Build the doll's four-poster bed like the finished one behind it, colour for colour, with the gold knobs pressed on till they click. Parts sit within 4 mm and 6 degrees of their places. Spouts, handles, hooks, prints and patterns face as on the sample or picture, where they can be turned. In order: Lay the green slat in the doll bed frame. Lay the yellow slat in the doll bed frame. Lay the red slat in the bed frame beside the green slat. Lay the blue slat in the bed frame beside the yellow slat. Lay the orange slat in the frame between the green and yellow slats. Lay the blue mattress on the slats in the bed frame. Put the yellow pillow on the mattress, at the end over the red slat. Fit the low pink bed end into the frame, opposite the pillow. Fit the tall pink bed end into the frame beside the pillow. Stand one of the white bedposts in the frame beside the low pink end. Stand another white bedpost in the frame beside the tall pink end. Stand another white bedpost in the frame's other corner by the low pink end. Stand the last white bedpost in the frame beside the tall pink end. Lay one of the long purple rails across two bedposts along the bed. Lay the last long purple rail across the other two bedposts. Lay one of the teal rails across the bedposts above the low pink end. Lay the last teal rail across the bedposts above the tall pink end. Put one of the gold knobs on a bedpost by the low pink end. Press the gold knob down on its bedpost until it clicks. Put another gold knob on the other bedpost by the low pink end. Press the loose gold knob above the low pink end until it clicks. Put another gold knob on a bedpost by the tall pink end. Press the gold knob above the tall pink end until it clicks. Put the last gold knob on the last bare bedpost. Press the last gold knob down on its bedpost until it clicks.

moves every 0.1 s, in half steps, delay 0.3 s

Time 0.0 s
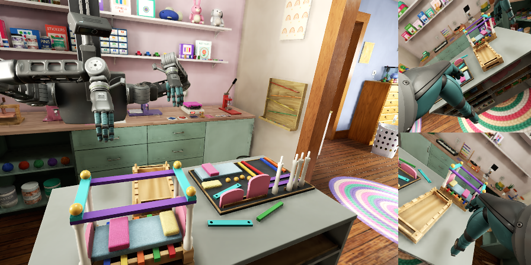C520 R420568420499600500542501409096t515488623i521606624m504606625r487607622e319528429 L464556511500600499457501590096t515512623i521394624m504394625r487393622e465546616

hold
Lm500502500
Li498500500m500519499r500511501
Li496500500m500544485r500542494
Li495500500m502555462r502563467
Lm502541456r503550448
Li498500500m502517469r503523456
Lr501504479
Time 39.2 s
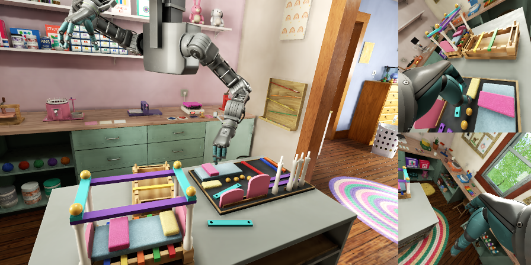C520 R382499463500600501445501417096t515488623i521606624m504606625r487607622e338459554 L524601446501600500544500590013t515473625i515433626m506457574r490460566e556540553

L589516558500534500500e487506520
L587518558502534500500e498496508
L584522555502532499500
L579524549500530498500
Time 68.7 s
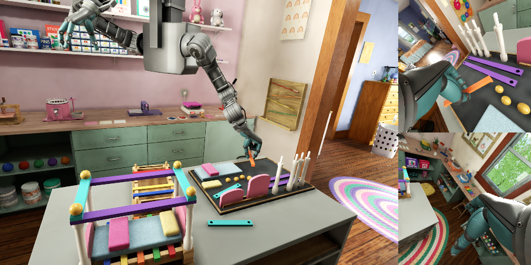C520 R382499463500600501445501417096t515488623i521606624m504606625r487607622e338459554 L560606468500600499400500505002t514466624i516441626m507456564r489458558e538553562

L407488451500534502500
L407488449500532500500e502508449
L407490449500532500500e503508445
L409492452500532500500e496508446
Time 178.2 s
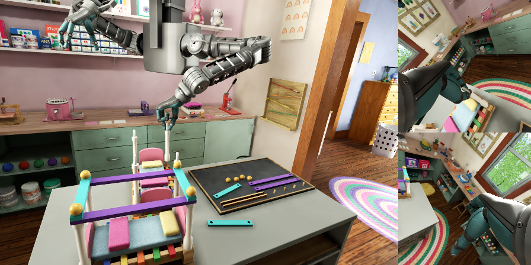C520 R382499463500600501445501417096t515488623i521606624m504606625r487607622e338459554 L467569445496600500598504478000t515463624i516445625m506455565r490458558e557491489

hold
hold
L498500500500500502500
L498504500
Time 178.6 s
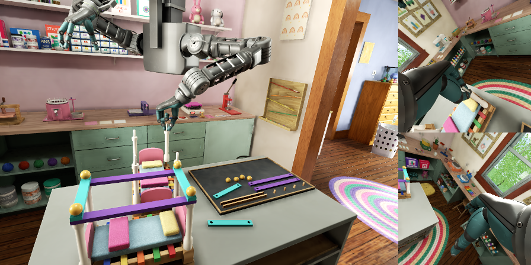C520 R382499463500600501445501417096t515488623i521606624m504606625r487607622e338459554 L467569445495600500597505478000t515463624i516445625m506455565r490458558e557492489

L500508500
L500510500
L500510500
L500510500
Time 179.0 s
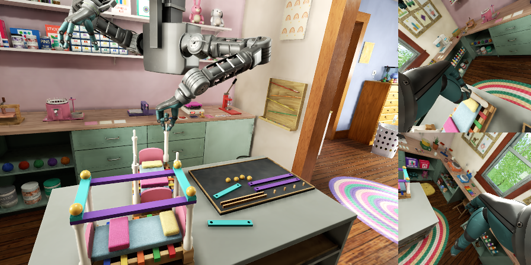C520 R382499463500600501445501417096t515488623i521606624m504606625r487607622e338459554 L467569445494600500597506478000t515463624i516445625m506455565r490458558e557492489

L500510502
L500514502
L501514502
L501516502
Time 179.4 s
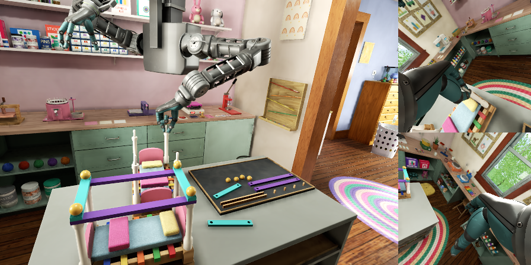C520 R382499463500600501445501417096t515488623i521606624m504606625r487607622e338459554 L466571444494600500597506478000t515463624i516445625m506455565r490458558e557493488

L501518502
L501518504
L501518504
L503520507
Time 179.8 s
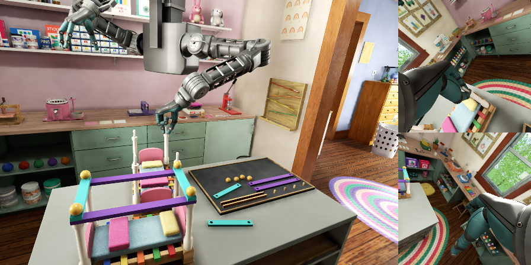C520 R383499463500600501445501417096t515488623i521606624m504606625r487607622e338459554 L466573444494600500597506478000t515463624i516445625m506455565r490458558e557494488

L503520507
hold
L501516506
hold
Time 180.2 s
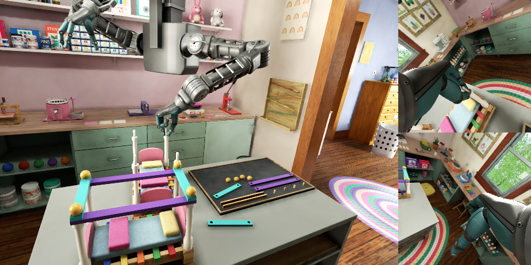C520 R382499463500600501445501417096t515488623i521606624m504606625r487607622e338459554 L466575445494600500597506478000t515463624i516445625m506455565r490458558e557495488

L501512504
L501508504
L500506502
L500502500
L500500500
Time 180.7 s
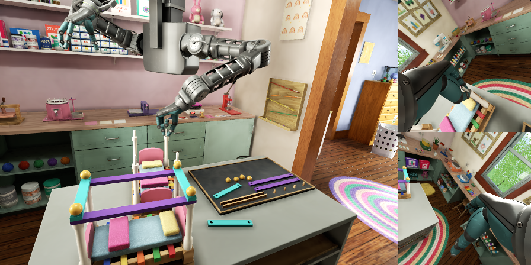C520 R383499463500600501445501417096t515488623i521606624m504606625r487607622e338459554 L467575445494600500597506478000t515462623i516444625m506455565r490458558e557495488

L500498500
hold
hold
Lt501496499i501505498
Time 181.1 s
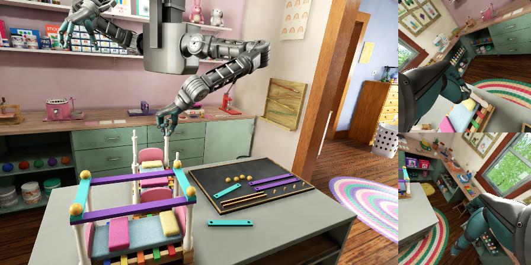C520 R382499463500600501445501417096t515488623i521606624m504606625r487607622e338459554 L467575445494600500597505478000t515463624i516445625m506455565r490458558e557495488

L500498500t500499500i500502500
Lt500501500i500499500
L500498500t500503500i500497500
Lt500505500i499495500
L500496500t500506500i499492500m500501503r500501503
L500486500t500503500i499494500m500501504r500501505
L500476500m500500503r500501505
L500466498t501500500m500500502r500501504
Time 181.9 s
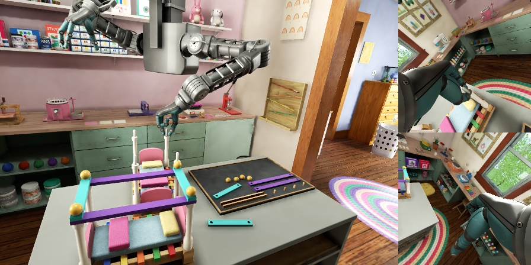C520 R382499463500600501445501417096t515488623i521606624m504606625r487607622e338459554 L467574445494600500597506478004t515467624i516441626m506456565r490458558e557495488

L500460500m500500502r500501503
L500464500m500500502
L500472500m500500502
Lm500500502
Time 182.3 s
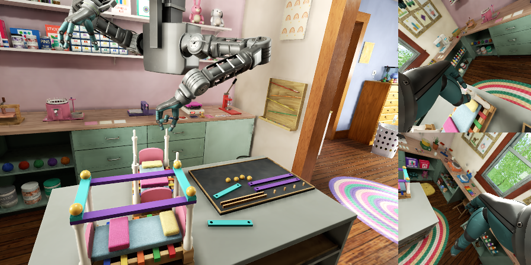C520 R382499463500600501445501417096t515488623i521606624m504606625r487607622e338459554 L467568445494600500597506478008t515470624i515436626m507456569r490459564e557492489

L500496500m500500502
Lm500500502
L500500500m500500502
hold
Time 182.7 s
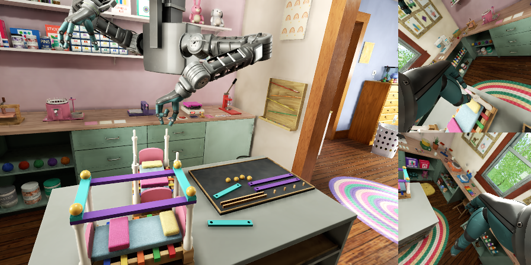C520 R382499463500600501445501417096t515488623i521606624m504606625r487607622e338459554 L467564445494600500597506478009t515470624i515436626m507456572r490460566e558488489

Lt499505501i499494501
Lt499517503i499481502
Lt499531501i499468500
Lt500535498i500467497
Lt501526496i501478496
Lt501514497
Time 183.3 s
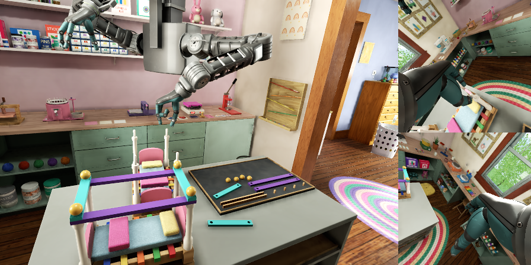C520 R382499463500600501445501417096t515488623i521606624m504606625r487607622e338459554 L467563445494600500597506478026t514480626i514423627m507456574r490460566e558488489

hold
hold
hold
hold
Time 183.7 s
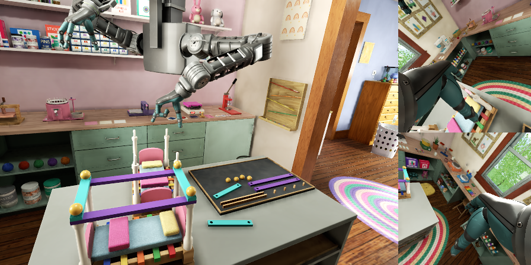C520 R382499463500600501445501417096t515488623i521606624m504606625r487607622e338459554 L467564445494600500597506478071t515512623i515395624m507456574r490460566e558488489

hold
L502500499t500499501i500502501
L517504490500490498500t500488501i500517499
L535510482500480498500i500517498
L553516474500472500500t500486501i500513495
L569520467500464498500i501513484
L587526461499454498500t500497498i501512486
L598530457499448498500t500494493i501510489
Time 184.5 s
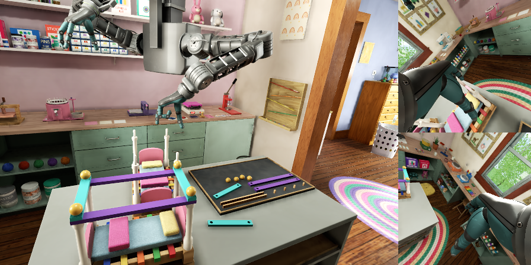C520 R382499463500600501445501417096t515488623i521606624m504606625r487607622e338459554 L470564443495600500599505485056t515504625i515410624m507456574r490460566e559484490

L606532459499444498500t501489485i501509497
L610534462499442498500t501489484i501505500
L613536467499440498500t500491488i500505500
L613538473498438500500t500491495i500502500
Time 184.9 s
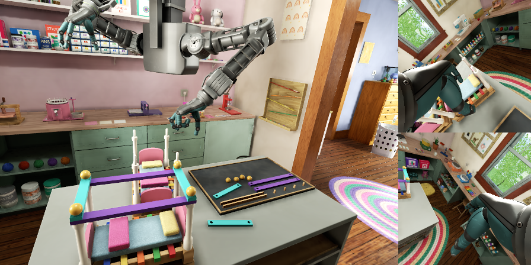C520 R382499463500600501445501417096t515488623i521606624m504606625r487607622e338459554 L488570435496600498598504518039t516494623i516425608m507456574r490460566e560473495

L614540480496438499500i500502500
L614542488497438497500t500500499i501503499m500500499r500500499
L613544498496438499500t500501500i500501500m499500500r500500501
L613546508496440499500t500501500
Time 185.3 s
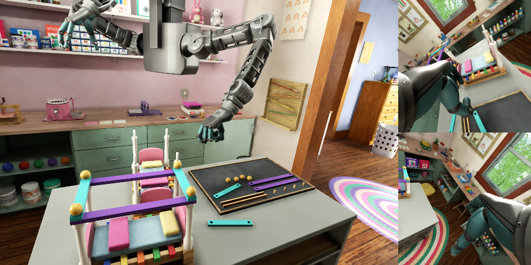C520 R382499463500600501445501417096t515488623i521606624m504606625r487607622e338459554 L513578427498600496580504560022t516481607i517431608m507456574r490460566e562469500

L610548522498440500500t500497500i500502500m500500499r500500499
L607548535498440500500t501496500i500499500m500500501r499500500
L601550551496444501500t500498500i500501500m501500500r500500499e525536559
L597550560496446501500t501498500i500498500m500500501r500500501e521536558
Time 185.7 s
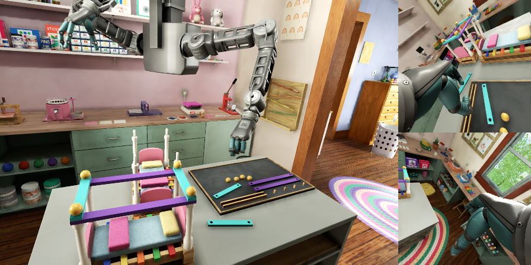C520 R382499463500600501445501417096t515488623i521606624m504606625r487607622e338459554 L538587426500600493545506589019t516479606i517433607m506457574r490460566e567474508

L594550563496446501500
L590550564496448501500
L582552561496452501500
L574550552498458501500
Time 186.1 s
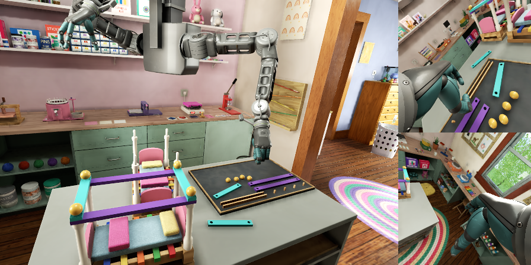C520 R382499463500600501445501417096t515488623i521606624m504606625r487607622e338459554 L561598436502600492503508600015t517475606i517433608m507457574r490460565e572482520

L551542537498472500500
L530534521498484500500
L520530513500488500500e495500460
L521520505500492498500e486466402
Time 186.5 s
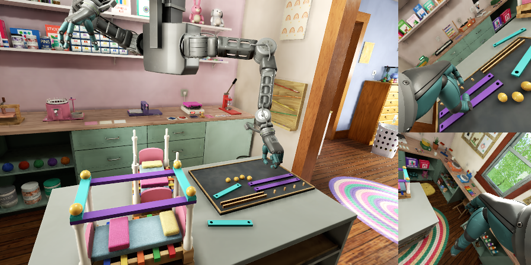C520 R382499463500600501445501417096t515488623i521606624m504606625r487607622e338459554 L579609449504599490467511594015t517474606i517432607m506457574r490460566e575491530

Re500498500 L511518498e471460372
L495522503e469482404
L491518504500500502500e485500458
Le496502491
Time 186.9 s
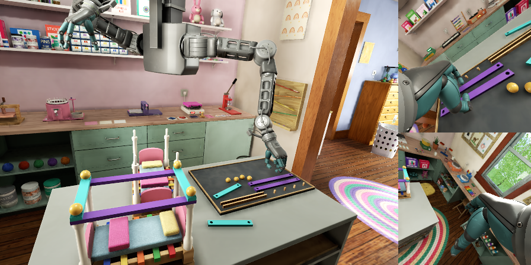C520 R382499463500600501445501417096t515488623i521606624m504606625r487607622e338459554 L585615452505599489458512590015t517474606i517432608m506457574r490460566e573491523

hold
hold
hold
hold
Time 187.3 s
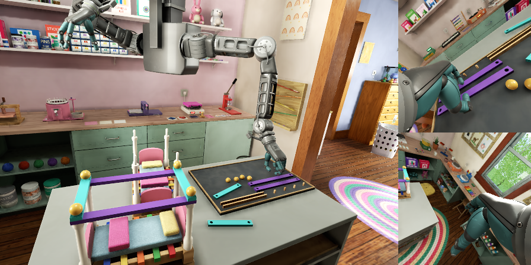C520 R383499463500600501445501417096t515488623i521606624m504606625r487607622e338459554 L584619452505599489458512590015t517474606i517432608m506457574r490460566e570489510

L499508498
L497516495502502500500
L495518495
L499518498
L498516500
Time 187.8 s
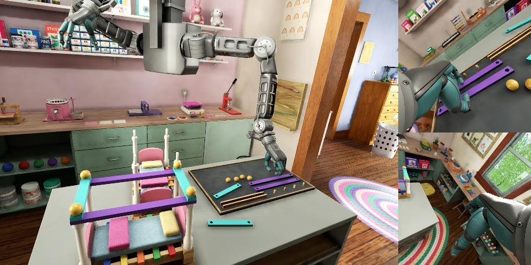C520 R383499463500600501445501417096t515488623i521606624m504606625r487607622e338459554 L584619452505599489458512590015t517474606i517432608m506457574r490460566e569490509

L498512500
hold
hold
hold
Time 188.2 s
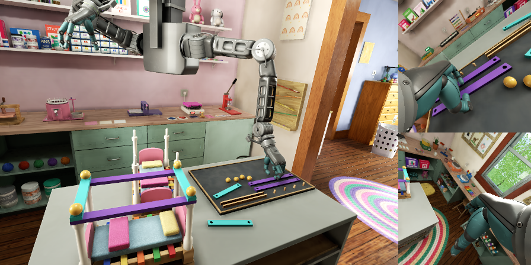C520 R382499463500600501445501417096t515488623i521606624m504606625r487607622e338459554 L584623451505599490459511590015t517474606i517432608m506457574r490460566e567492503

L500486500
L500470500e516474528
L501456502
L498448500
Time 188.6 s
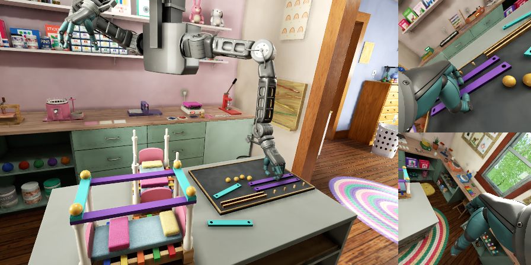C520 R382499463500600501445501417096t515488623i521606624m504606625r487607622e338459554 L584624451505599490459511590015t517474606i517432608m506457574r490460566e566493502

L498436500
L500426498
L500424498
L499428498
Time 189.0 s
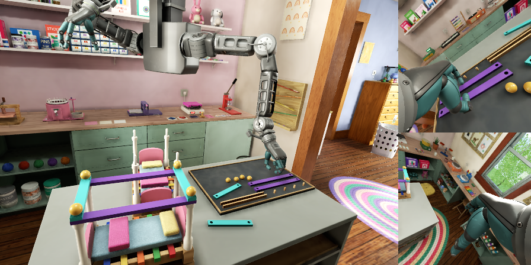C520 R382499463500600501445501417096t515488623i521606624m504606625r487607622e338459554 L583615452505599490458511590015t517474606i517432608m506457574r490460566e570486511

L498438500
L500448500
L500460500
L500470498
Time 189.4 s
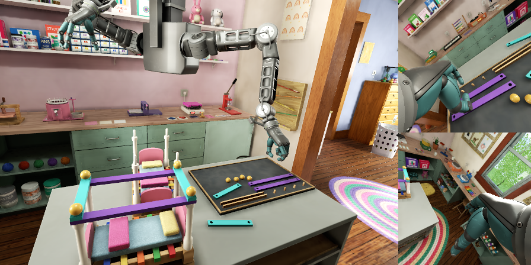C520 R382499463500600501445501417096t515488623i521606624m504606625r487607622e338459554 L583599451505599490459511590015t517474606i517432607m506457574r490460566e572474521

L500484498
hold
hold
L500500500
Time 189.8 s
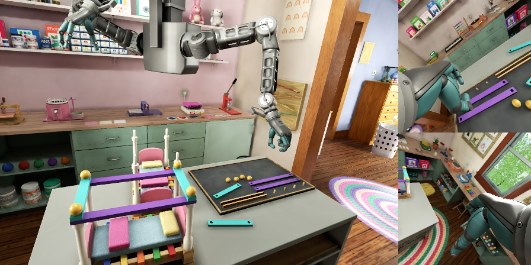C520 R382499463500600501445501417096t515488623i521606624m504606625r487607622e338459554 L583589451505599490459511590015t517474606i517432608m506457574r490460566e571467524

L498500500
L499498496501502496500
L498498489499506494500
L497498485500510490500
L498498481501512486500e493498478
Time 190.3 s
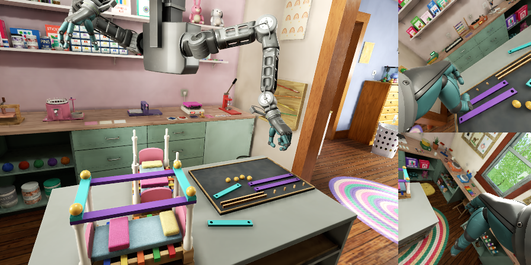C520 R382499463500600501445501417096t515488623i521606624m504606625r487607622e338459554 L583589451505599490459511590015t517474606i517432608m506457574r490460566e571466525

L496496474500516484500e490498471
L491496469498520481500
L490496465499522477500
L486496462500524475500
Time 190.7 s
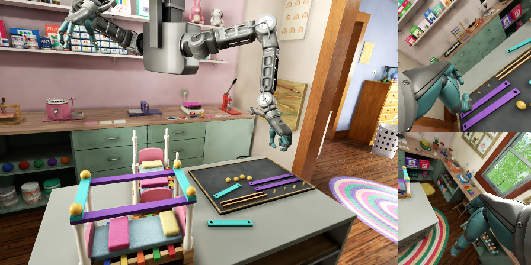C520 R382499463500600501445501417096t515488623i521606624m504606625r487607622e338459554 L583588447513599490467514593015t517474606i517432608m506457574r490460566e570466521

L481498459498526473500e489508460
L475500457497528470500e487508458
L470502454497530469500e487514458
L466504453498532467500e487520458
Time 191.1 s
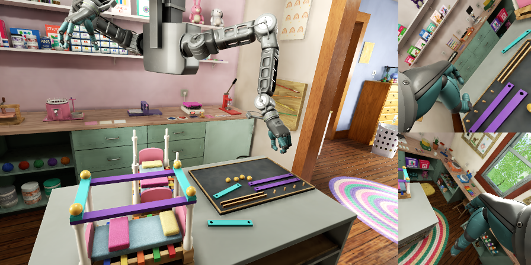C520 R382499463500600501445501417096t515488623i521606624m504606625r487607622e338459554 L581587439528595485487519597015t517474606i517432608m506457574r490460566e568467515

L462508454496532464500e485520458
L455512456494532464500e485528458
L450514461494532464500e486532462
L447516465494532464500e486536464
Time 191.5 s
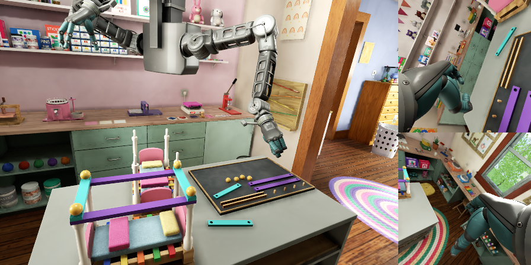C520 R382499463500600501445501417096t515488623i521606624m504606625r487607622e338459554 L575587429546585475515521597015t517474606i517432608m506457574r490460566e565469506

L446520469493530461500e487544466
L446522477491528461500e488550471
L446522483488526462500e491554477
Re500496500 L450522492488522462500e492556484
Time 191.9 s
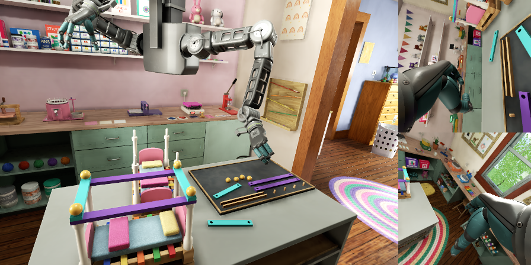C520 R382499463500600501445501417096t515488623i521606624m504606625r487607622e338459554 L564590420560569459542516589015t517474606i517432608m506457574r490460566e562476497

L457520500486518462500e494558490
L465522510487512460500
L473516518487508460500
L482512524487502460500e501564515
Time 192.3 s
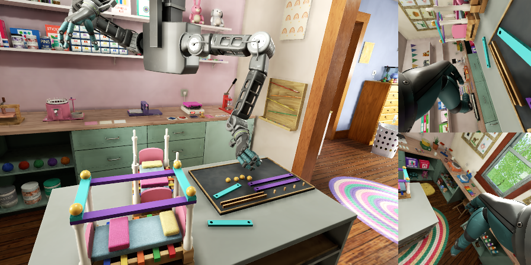C520 R382499463500600501445501417096t515488623i521606624m504606625r487607622e338458554 L554593416568545443561508579015t517474606i517432608m506457574r490460566e560488492

L490514533489494460500e504568526
L503516542491484461500e509578541
L503514540496474474500e508572545
L503510521500468490500e505564546
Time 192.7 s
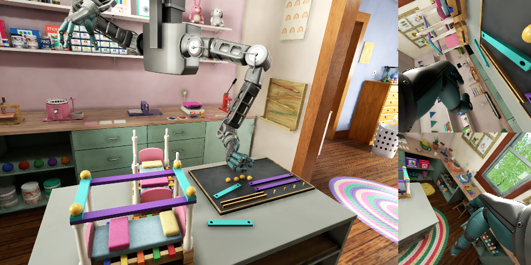C520 R382499463500600501445501417096t515488623i521606624m504606625r487607622e338459554 L548595419575519437565497576015t517474606i517432608m506457574r490460566e559500492

L497516512507464506500e502562546
L492520506512460519500e497560547
L486518497514462530500e493556546
L483518492513464540500e489554545
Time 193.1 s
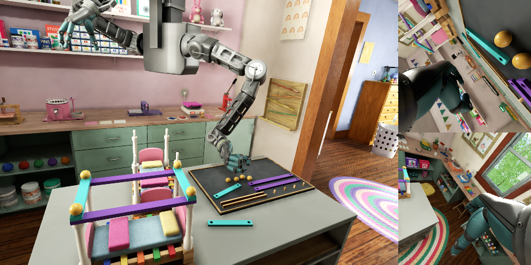C520 R382499463500600501445501417096t515488623i521606624m504606625r487607622e338459554 L550598427589506454547489588015t517474606i517432608m506457574r490460566e561516502

L484516490512466544500e487552544
L488510491512470546500e486550544
L494506492509472547500e485546546
L501502496507474547500e483542547
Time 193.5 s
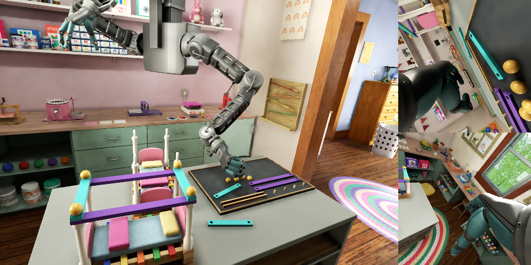C520 R382499463500600501445501417096t515488623i521606624m504606625r487607622e338459554 L547604428593532482523487597015t517474606i517432608m506457574r490460566e560529512

R500500500 L509498498504476546500e482540549
L516494500500478545500e480538549
L524492504498478543500e478536548
L529488507495480540500e476532548
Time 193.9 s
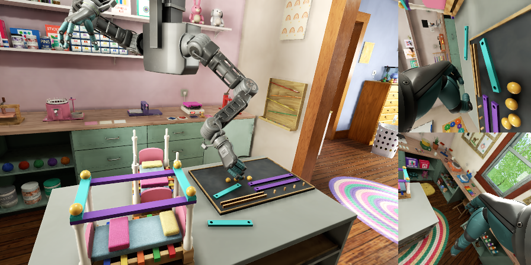C520 R382499463500600501445501417096t515488623i521606624m504606625r487607622e338459554 L546606428577564504507486599015t517474606i517432608m506457574r490460566e556539522

L533486508491480537500e477528546
L540486514490482535500e477526546
L545486517490482533500e475524544
L548484522489482528500e475522544
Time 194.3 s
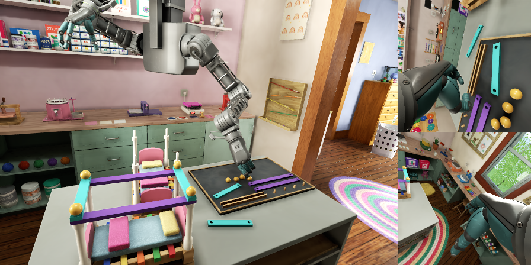C520 R382499463500600501445501417096t515488623i521606624m504606625r487607622e338459554 L551605429551585512495489599015t517474606i517432608m506457574r490460566e551547532

L550484524486484525500e476518542
L551484526486484523500e476516540
L552484531487484520500e475514535
L550484530486484515500e477512536
